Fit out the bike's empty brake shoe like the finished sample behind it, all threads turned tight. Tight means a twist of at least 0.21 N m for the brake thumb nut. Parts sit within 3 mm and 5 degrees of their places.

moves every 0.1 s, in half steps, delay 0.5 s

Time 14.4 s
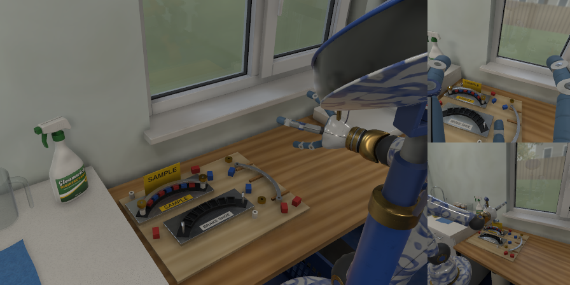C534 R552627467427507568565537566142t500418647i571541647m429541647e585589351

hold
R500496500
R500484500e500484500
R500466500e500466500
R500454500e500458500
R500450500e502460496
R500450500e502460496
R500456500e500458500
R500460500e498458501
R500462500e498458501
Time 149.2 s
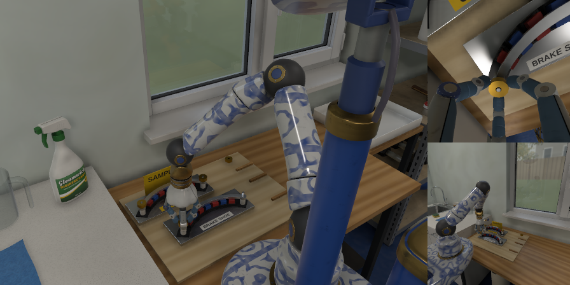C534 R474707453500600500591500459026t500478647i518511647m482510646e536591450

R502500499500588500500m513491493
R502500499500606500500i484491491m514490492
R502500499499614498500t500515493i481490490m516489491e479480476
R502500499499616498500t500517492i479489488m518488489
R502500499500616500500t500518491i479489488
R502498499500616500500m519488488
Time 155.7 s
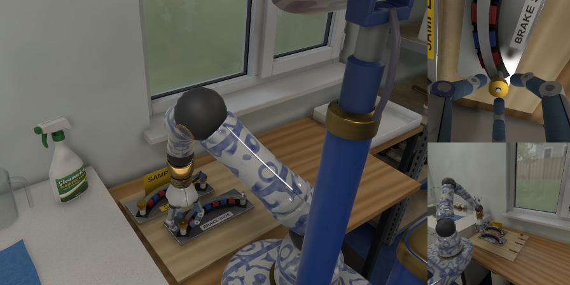C534 R474706454500600500538500407040t500472646i524514647m476514647e489585399

R531500569503414500500
R532500570504410499500
R530500572506410500500
R532500573506410500500
R533500572504410499500t500499500i501501500
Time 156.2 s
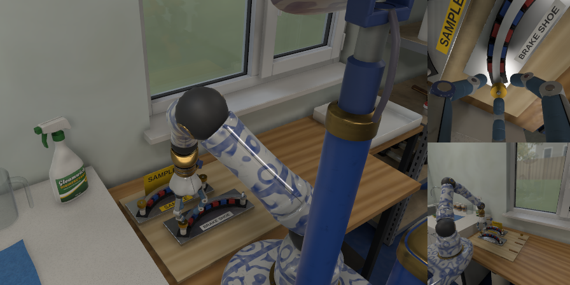C534 R477701461500600501565500424040t500472646i524514647m476514647e489584399

R532500570503408497500
R530500572504408499500
R530500572506410498500
R532500570506410498500
R532500570505410496500
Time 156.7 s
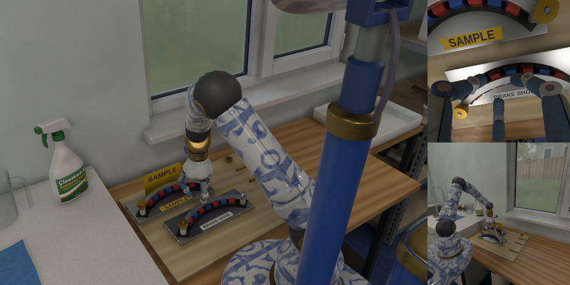C534 R486701480500600504600500497040t500472646i524514647m475514647e497584416

R532500570506410495500m499501500
R532502570506410495500
R530500572506410495500
R530500572506410495500
R530500572506408495500t500499500
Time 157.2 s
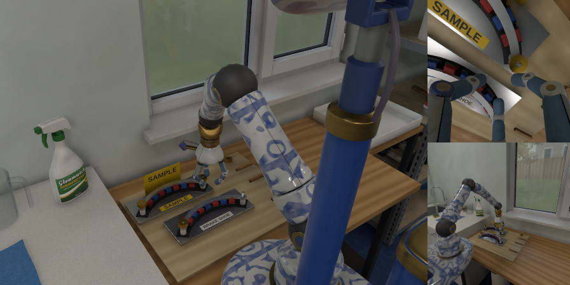C534 R494701499499600506567496574042t500471646i525515647m475514647e506587432

R532500570505410493500
R533500572506410492500
R533500572508410493500
R531502569508412493500
R530508564506418492500
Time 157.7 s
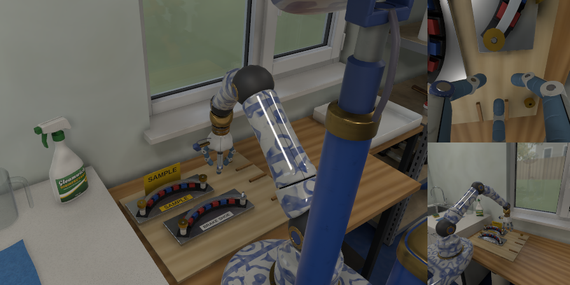C534 R503702519499600509489491599043t500471646i525515647m475515647e517593446

R526516557506428492500
R516526537506452495500
R507532518503478497500
R502520506502492499500
hold
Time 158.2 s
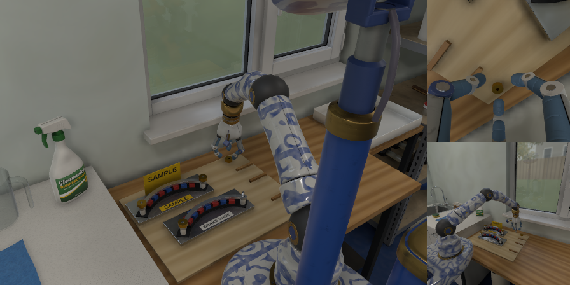C534 R512702538497599511418491557043t500470647i525515647m475515647e529604458

R500500500
hold
R498502501
R497508508
R497520518
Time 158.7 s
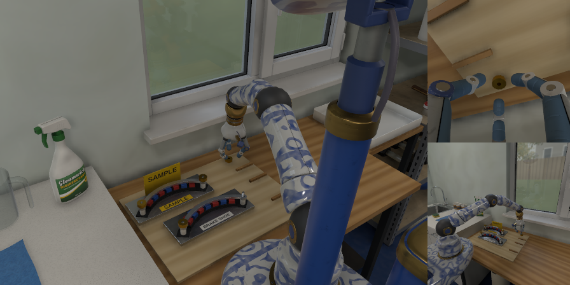C534 R515708545498599512405494529043t500470647i525515647m475515647e533614464

R495534528501500502500
R494542529
R494540521
R497532508
R498516501
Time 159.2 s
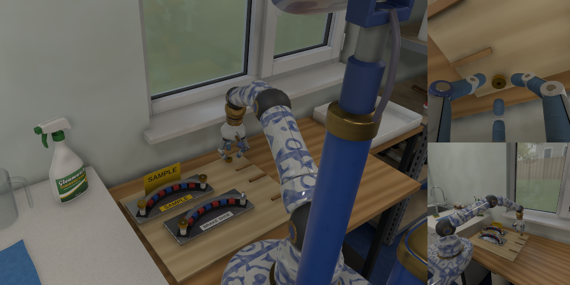C534 R514709546498599512405494530043t500470647i525515647m475515647e533616464

hold
hold
Rt500503500i497498500m502498500
Rt500505500i495497500m504497500
Rm504497500
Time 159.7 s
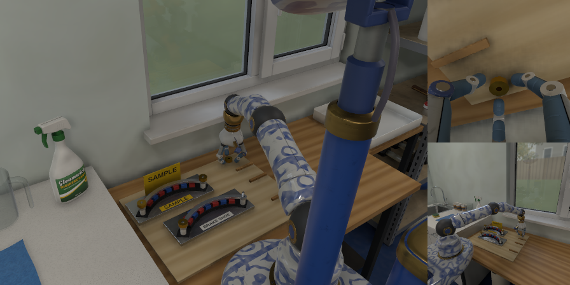C534 R513719551497599513405493529043t500470647i525515647m475515647e532630468

Rt500505500i495497500m505498500
Rt500505500i495497500m505498500
Rt500505500i495497500m505498500
R500500500t500502500i500500499m504497500
Ri498498499m501499500
Rt500507497i490493495m509495496
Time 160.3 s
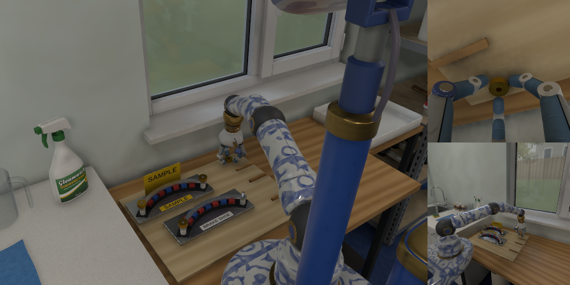C534 R513719551497599513405493529035t500474646i521512647m478513647e532630468

Rt500513494i483490491m515491491
Ri483490491
Ri484491492
Rm514492493
hold
